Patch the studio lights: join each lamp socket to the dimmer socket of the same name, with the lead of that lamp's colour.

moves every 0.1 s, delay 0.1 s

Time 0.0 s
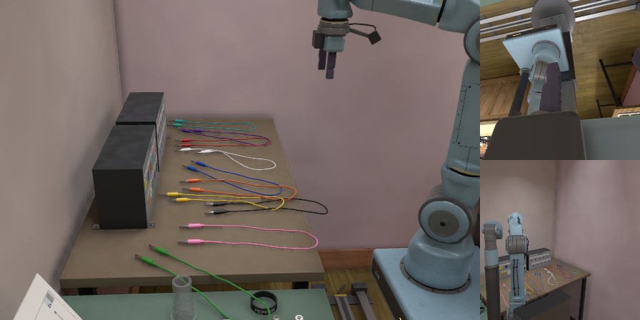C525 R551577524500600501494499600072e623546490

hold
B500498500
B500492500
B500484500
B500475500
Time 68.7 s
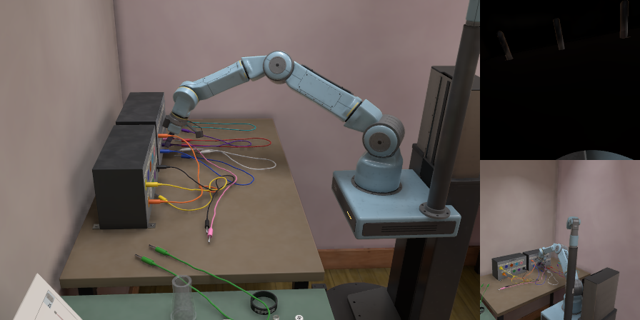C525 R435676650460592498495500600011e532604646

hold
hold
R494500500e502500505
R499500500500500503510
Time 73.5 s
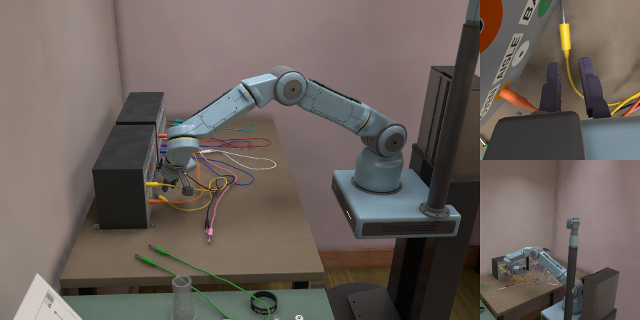C525 R445676567469590530569500572019e531600580

R492524508
R494518506500501500480
R498509504
R501504503
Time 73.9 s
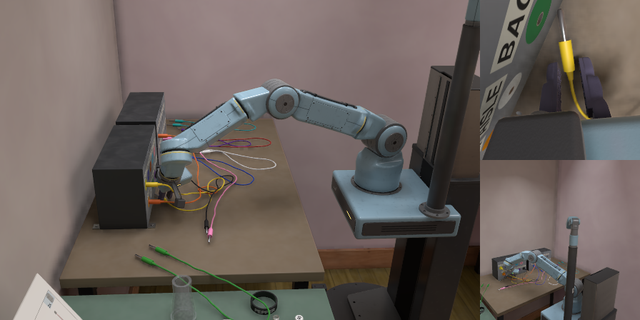C525 R441687570471590531574500568014e527609579

hold
hold
R500501501
hold
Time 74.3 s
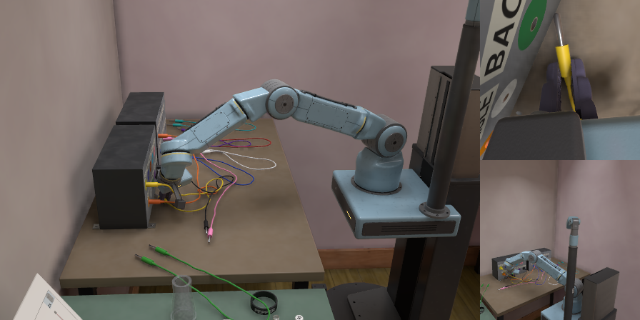C525 R441687571471590531573500568011e527609580

hold
R503491497
R507480493
R510468489
R511463488
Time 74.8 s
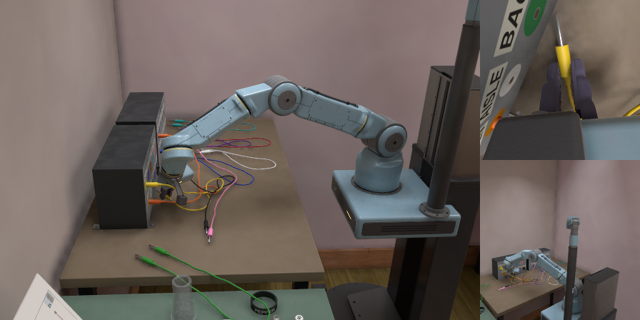C525 R444679568471590531573500568011e530603579

R512460487e514477500
R513459486
R513461487
R513461488500499500500
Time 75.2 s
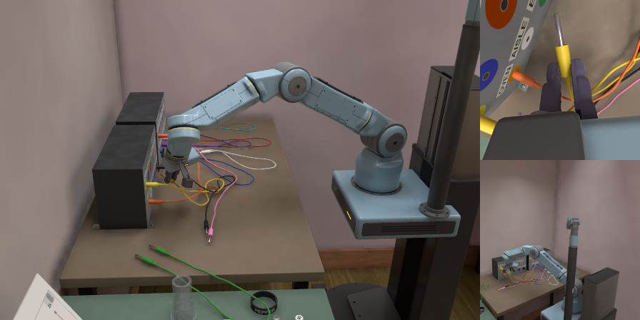C525 R449664563471590531573500568011e535596578

R511464500500497500500
R508470514499495500500
R503481529499492500500
R500493539500490500500
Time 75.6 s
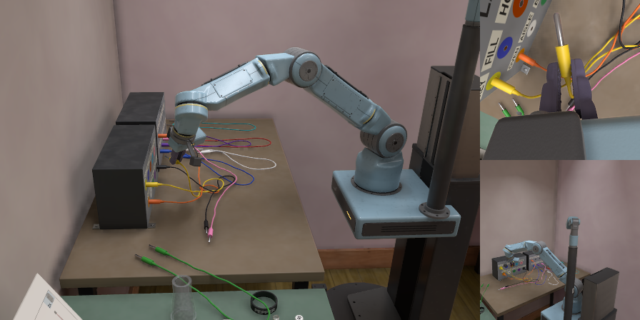C525 R453650565469591529569501572011e541585580

R498500543500489499500
R497500543500489500500
R497499542500490500500
R498500542500490500500
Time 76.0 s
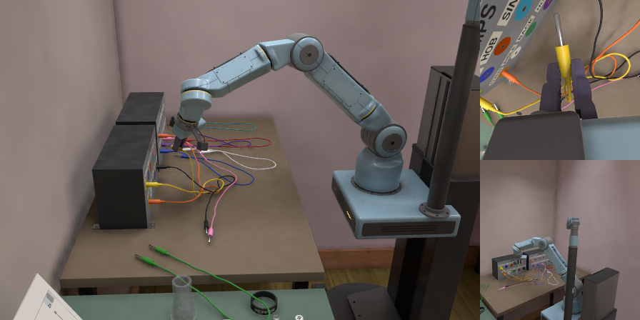C525 R452649586465591523555500583011e545577596

R497500544500490500500
R497500544500490500500
R498500543500490500500
R498500542500490500500e503497535
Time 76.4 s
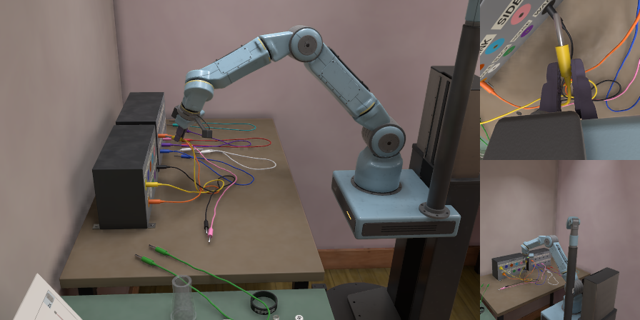C525 R451649603462591519544500590011e546574606

R498500543500489500500
R497500543500489500500
R497500542500490500500
R498500540500491500500
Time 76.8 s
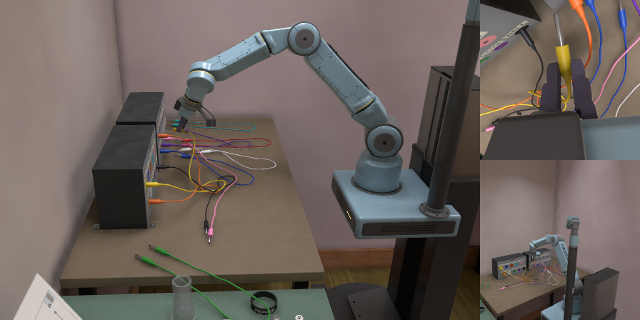C525 R450649621459591512528500596011e547574621

R498500533499492500500
R499500524500494501500
R499500512500497501500
R500500503500499500500
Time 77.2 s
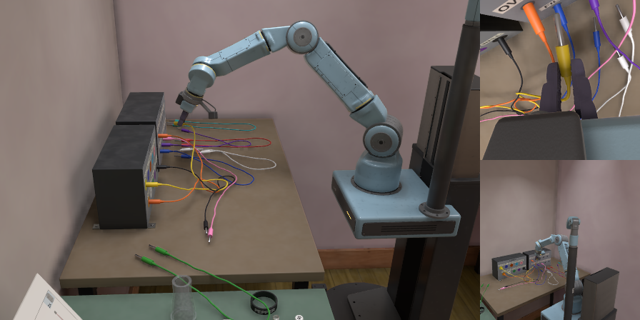C525 R450649634458590508518500598011e548575632

hold
hold
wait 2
R499500511500497500500
R498500524500493499500
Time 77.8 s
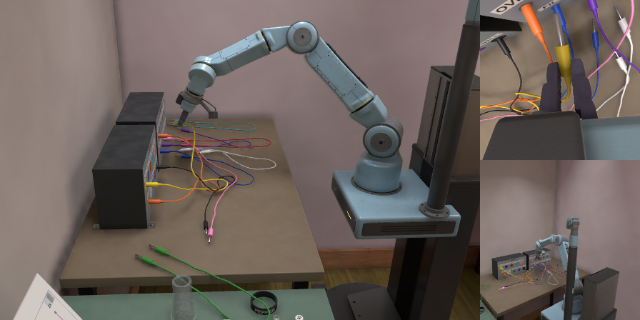C525 R450649634458590508518500598011e548575632

R497500538500489499500
R496501545500487500500
R493508541500489500500
R490517531500491500500
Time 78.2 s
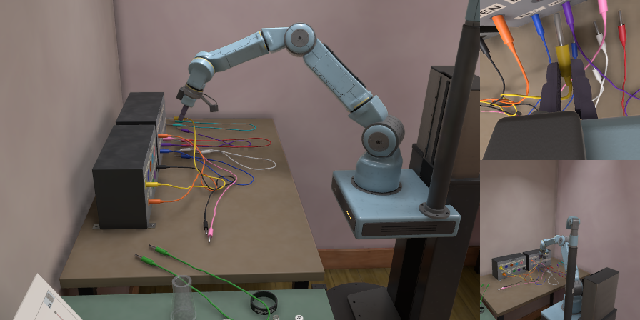C525 R449649649458591502503500600011e549580644

R489521516500495500500
R491519506
R494511500500500500500
hold
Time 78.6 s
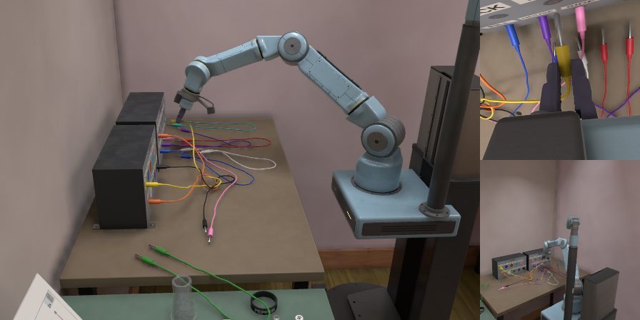C525 R445657658459591498495500600011e544589651

hold
hold
R498500499500499500500
R496500499
